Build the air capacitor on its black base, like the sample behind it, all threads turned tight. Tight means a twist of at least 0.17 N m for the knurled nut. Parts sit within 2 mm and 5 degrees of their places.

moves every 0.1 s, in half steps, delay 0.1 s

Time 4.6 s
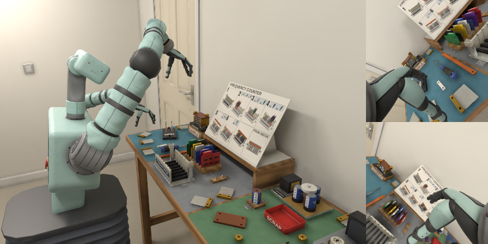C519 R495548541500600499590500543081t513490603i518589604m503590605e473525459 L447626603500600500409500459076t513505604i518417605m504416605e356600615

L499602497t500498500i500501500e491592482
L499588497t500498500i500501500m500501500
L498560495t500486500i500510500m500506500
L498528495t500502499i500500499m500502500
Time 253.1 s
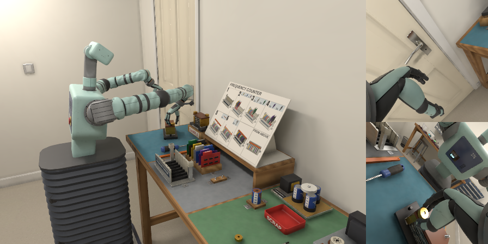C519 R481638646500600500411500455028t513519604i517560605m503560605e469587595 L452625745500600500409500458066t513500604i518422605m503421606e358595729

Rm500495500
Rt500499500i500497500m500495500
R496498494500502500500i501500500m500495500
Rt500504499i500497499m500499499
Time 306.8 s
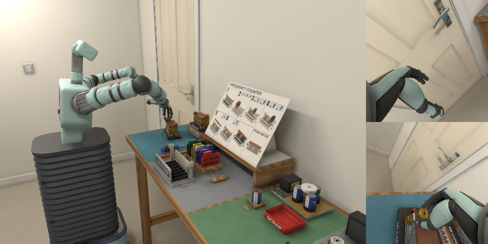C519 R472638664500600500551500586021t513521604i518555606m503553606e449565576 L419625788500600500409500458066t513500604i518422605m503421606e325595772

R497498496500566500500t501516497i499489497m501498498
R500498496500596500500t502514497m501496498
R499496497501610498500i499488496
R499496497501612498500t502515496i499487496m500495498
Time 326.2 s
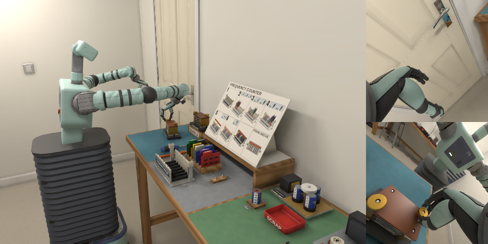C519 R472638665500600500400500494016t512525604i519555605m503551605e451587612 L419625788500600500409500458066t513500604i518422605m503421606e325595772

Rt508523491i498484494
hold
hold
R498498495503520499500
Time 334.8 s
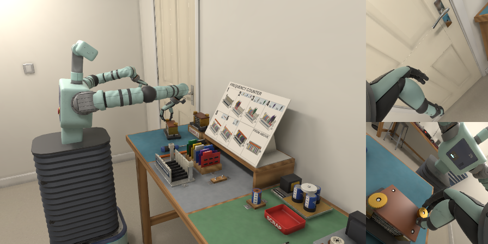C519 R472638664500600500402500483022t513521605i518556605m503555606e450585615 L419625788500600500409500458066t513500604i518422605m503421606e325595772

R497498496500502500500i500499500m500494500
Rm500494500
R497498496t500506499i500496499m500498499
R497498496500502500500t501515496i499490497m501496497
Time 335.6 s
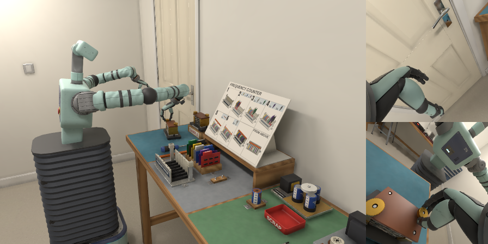C519 R472638665500600500400500502017t511523604i518554605m504551605e452588609 L419625788500600500409500458066t513500604i518422605m503421606e325595772

R497496496500524500500t505521493i499486495m500492497
R499496497t507524492i499485495m500491496
R498496499500502500500t509525491i499484494
hold
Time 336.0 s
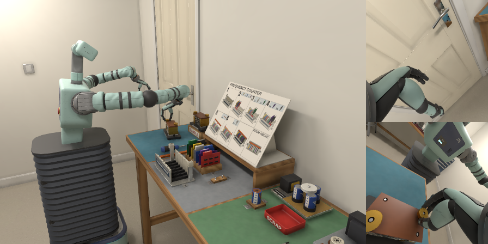C519 R472638664500600499401500513016t509523604i518553605m503551605e453589606 L419625788500600500409500458066t513500604i518422605m503421606e325595772

hold
R497498496503520499500
R499498497501536498500
R500496496500526500500
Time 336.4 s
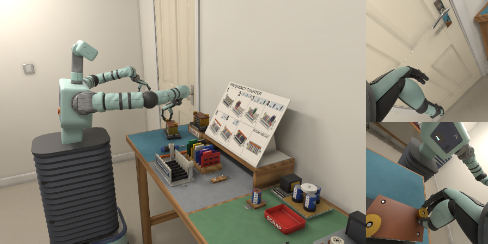C519 R472638665500600500403501525015t508524604i519553605m503550605e453591602 L419625788500600500409500458066t513500604i518422605m503421606e325595772

Rt511524491
hold
R499496497500502500500t513524491
hold
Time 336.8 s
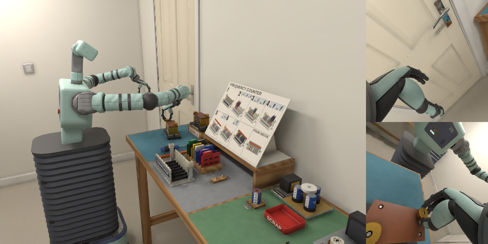C519 R472638665500600499404500529015t508524604i519553605m503551605e454591601 L419625788500600500409500458066t513500604i518422605m503421606e325595772

hold
R497498496501520498500t514524491e502520483
R499498497501538498500
R498496495502528501500
R497496492t514524490i498483493m500495498
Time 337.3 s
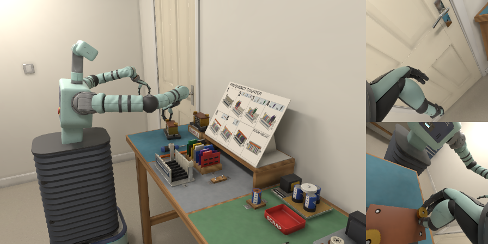C519 R472638665500600500410500544014t508524604i518553605m503548604e454595596 L419625789500600500409500457066t513500604i518422605m503421606e325595772

hold
hold
R497496492500500500500t508512497i500490497m500498499
R496496491500496500500t499499500i501499500m500501500
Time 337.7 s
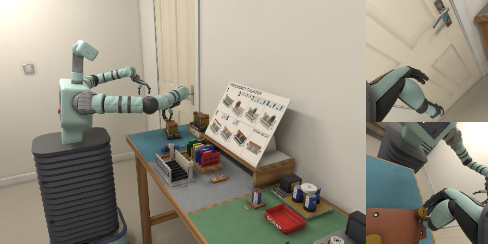C519 R472638665500600500411500545013t509525604i516554605m503547604e454595596 L419625789500600500409500457066t513500604i518422605m503421606e325595772

R494496490500484500500t499498500i502500500m500502500
R496496491500470500500t500498500i501501500m500502500
R497498492498462499500t502498500i501502500m500502500
R496498494498464499500t502498500i500503500m501502500
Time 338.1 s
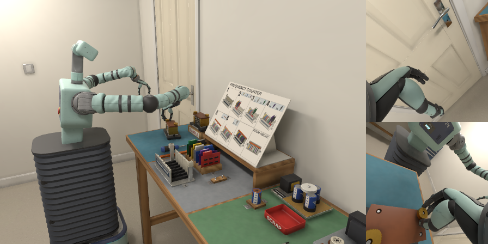C519 R472638664500600500405500531019t507522604i518556606m502551605e454592601 L419625788500600500409500458066t513500604i518422605m503421606e325595772

R498498495500478500500t504494500i500506499m501509499
Rt505495501i499504500m501510500
R497496496501498498500t504497501m501509500
Rt502500500m500503500
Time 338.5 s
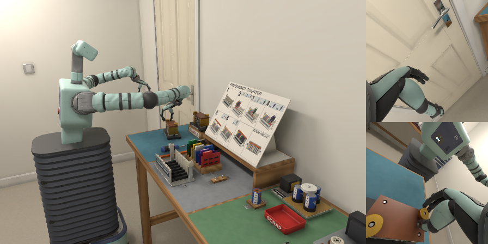C519 R472638664500600500402500518031t511517604i518561605m503560605e453591604 L419625788500600500409500458066t513500604i518422605m503421606e325595772

Rt501502500m500499501
hold
hold
hold
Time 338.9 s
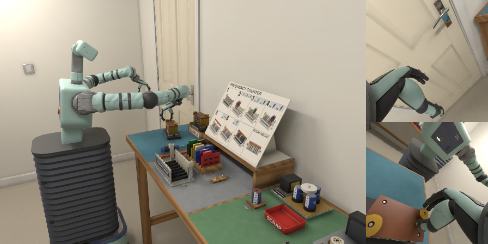C519 R472638664500600500401500517030t512518604i517561606m503560606e453590604 L419625788500600500409500457066t513500604i518422605m503421606e325595772

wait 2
R499498497t500505500i500494500m500494500
hold
Rt500505500i500493500m500494500
R497496496500502500500t500502500i500493500m500494500
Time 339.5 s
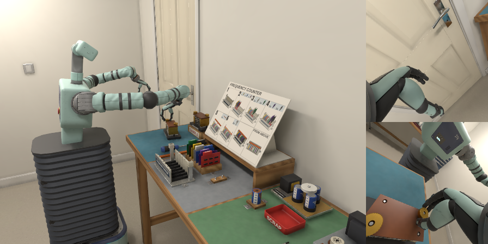C519 R472638664500600500401500517022t512522605i518556606m503555606e453590604 L419625788500600500409500458066t513500604i518422605m503421606e325595772

Rt500499500i500498500m500494500
Rt501505499i500495499m500498499
Rt502515496i500490496m500496497
R500498496500504500500t503524492i499484494m500494496
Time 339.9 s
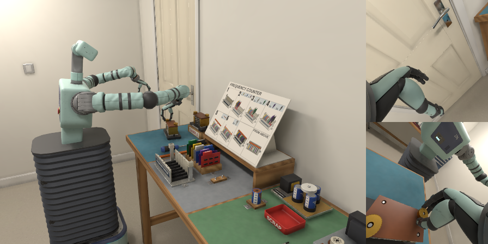C519 R472638664500600500402500518019t513522605i518554606m503553606e453591604 L419625788500600500409500458066t513500604i518422605m503421606e325595772

R499498497500514500500t502519494i499487495
R499496497500528500500t502517495
R497496496500548500500t502518494i499486495
R499496497502558501500t504520493i499485494m501493497
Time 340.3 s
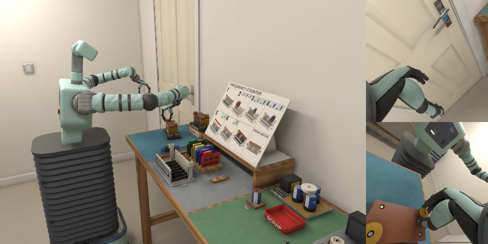C519 R472638664500600499408500539017t510523604i518554606m503553605e454594598 L419625788500600500409500458066t513500604i518422605m503421606e325595772

R499496497502540501500t506523492i499484494m501492497
Rt508523492i499483494
Rt510523492
hold
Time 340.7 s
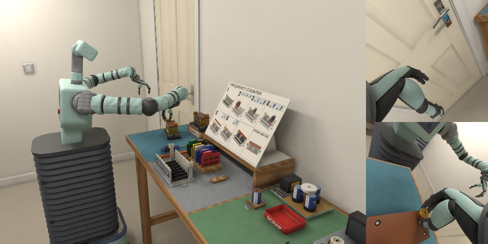C519 R472638664500600500416500554017t508524604i519553605m503553605e454596593 L419625788500600500409500457066t513500604i518422605m503421606e325595772

R499496497501504498500
R499496497501520498500t510524491
R499496497500534500500
R499496497500524500500t511524491
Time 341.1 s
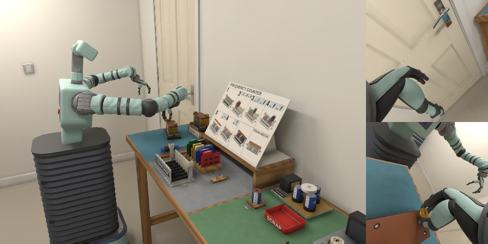C519 R472638664500600500424500565016t507524604i520553605m503553605e454598589 L419625788500600500409500458066t513500604i518422605m503421606e325595772

R497496496502510501500
Rt514524491
hold
R496496498500504500500
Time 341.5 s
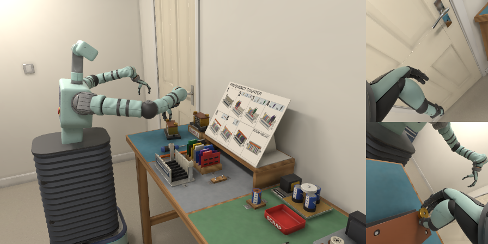C519 R472638664500600500427500568017t510524604i520553605m503553605e454599588 L419625788500600500409500458066t513500604i518422605m503421606e325595772

R498496499500520500500
R499496497500534500500
R499496497501526498500
hold
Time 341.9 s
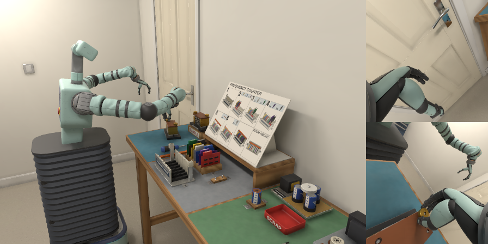C519 R472638664500600500439500579016t517525604i519552605m503554606e453601584 L419625788500600500409500458066t513500604i518422605m503421606e325595772

R501498498500502500500t504522491m501490495
R503496499t499519493m501489495
Rt493514494i498486494m501490496
R505496496t492508497m500491497
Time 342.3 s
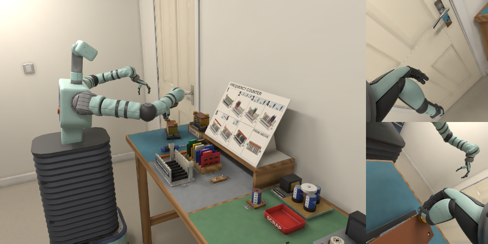C519 R471638665500600500440500580000t523541598i518547604m504551604e453601584 L419625789500600500410500457066t513500604i518422605m503421606e325596772

Ri499487495m500491497
Rt493506498
hold
Rt494508497i499487495m500490497
hold
R500498496t493503499i498490496m501492497
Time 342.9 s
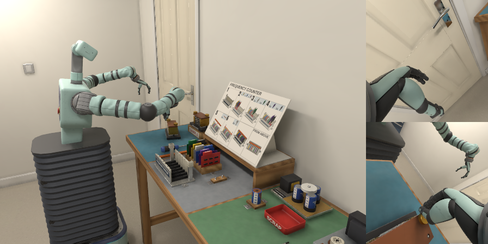C519 R471638665500600500440500580000t522541600i519546605m502550606e453601584 L419625788500600500409500457066t513500604i518422605m503421606e325596772

R497496496t492500500i498492497m501493497
R495494497t492498502i499494498m501494498
R493488496t492496502i500496499m500495499
R495482497
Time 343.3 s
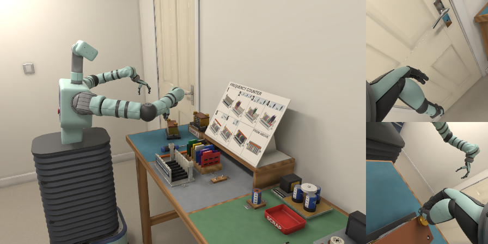C519 R470637665500600500440500580000t520538601i518545605m503548606e453601584 L419625788500600500409500458066t513500604i518422605m503421606e325596772

R497476496
R499480497t495498501i500497499
Rt497498501
hold
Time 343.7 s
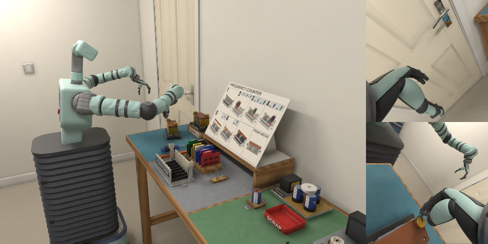C519 R470634665500600500440500580000t514534603i518544605m503544605e454599584 L419625788500600500409500458066t513500604i518422605m503421606e325595772

Rt498498502i500498501m500498501
Rt498497502i500500501m500502501
Rt499491501i500510500m500510500
Rt500487500i500516500m500516500
Rt500483500i500519500m500518500
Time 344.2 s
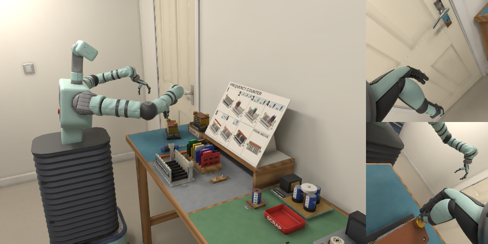C519 R470634665500600500440500580007t513529605i518547606m503549605e454599584 L419625788500600500409500458066t513500604i518422605m503421606e325595772

Ri500515499m500514500
hold
Ri500504499
Rt500498500
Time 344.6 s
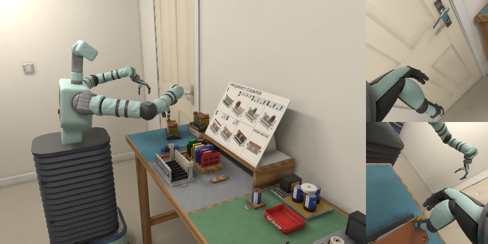C519 R470634665500600500440500580038t513514605i518564605m503565605e454599584 L419625788500600500409500458066t513500604i518422605m503421606e325595772

hold
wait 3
R499496497
R499478493500498500500
R498456486500496500500
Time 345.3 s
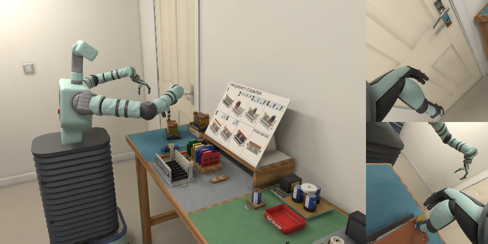C519 R470633665500600500439500579040t512513605i518566605m503566605e454598584 L419625788500600500409500458066t513500604i518422605m503421606e325596772

R499454453500482500500
R504466408500464500500
R507478380500452500500
R509490372500448500500
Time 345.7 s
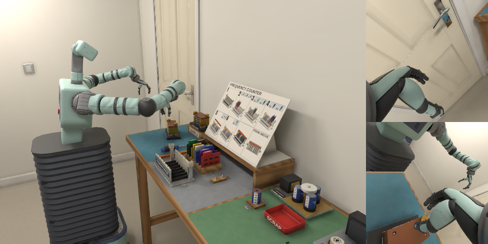C519 R471625648501600500422500563040t512513605i518566605m503566605e453591574 L419625788500600500409500458066t513500604i518422605m503421606e325595772

R508496369499446502500
R507498371497446501500
R507496371497448501500
R505496370497448501500
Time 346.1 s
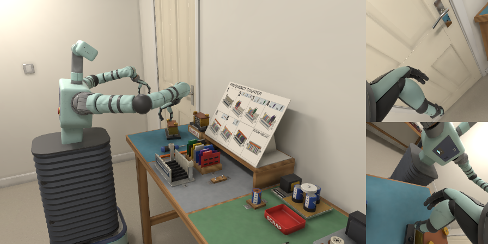C519 R474625620501600501404500528040t512513605i518566605m503566605e449582562 L419625788500600500409500458066t513500604i518422605m503421606e325596772

R505496370497446501500
R508496369497446501500
R507498371497448501500
R506498378498450499500
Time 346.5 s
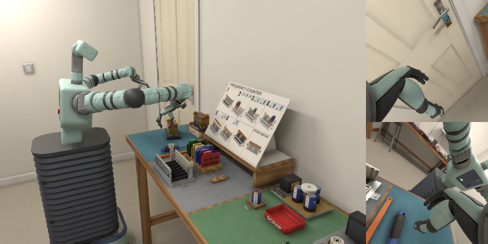C519 R475625592500600501401500489040t512513605i518566605m503566605e443573553 L419625788500600500409500458066t513500604i518422605m503421606e325596772

R504496399498458499500
R502496425497470501500
R500498455497482501500
hold
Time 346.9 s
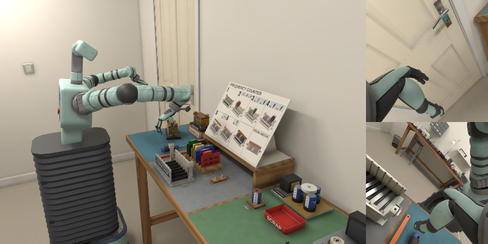C519 R476625576500600500406500466040t512513605i518566605m503566605e438568548 L419625788500600500409500458066t513500604i518422605m503421606e325596772

hold
hold
hold
hold
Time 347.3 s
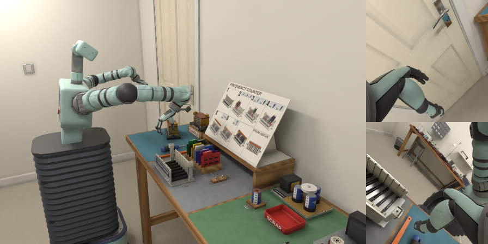C519 R476625576500600500406500465040t512513605i518566605m503566605e438568548 L419625788500600500409500458066t513500604i518422605m503421606e325596772

hold
hold
hold
hold
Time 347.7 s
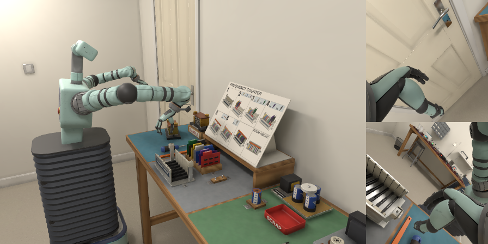C519 R476625575500600500406500465040t512513605i518566605m503566605e438568548 L419625788500600500409500458066t513500604i518422605m503421606e325596772

hold
hold
hold
hold
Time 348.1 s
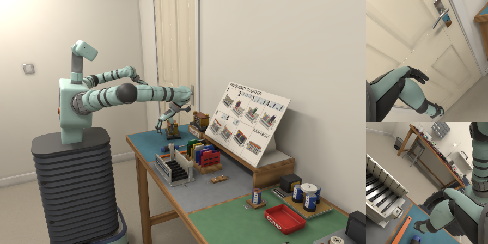C519 R476625575500600500406500465040t512513605i518566605m503566605e438568548 L419625788500600500409500458066t513500604i518422605m503421606e325596772

done
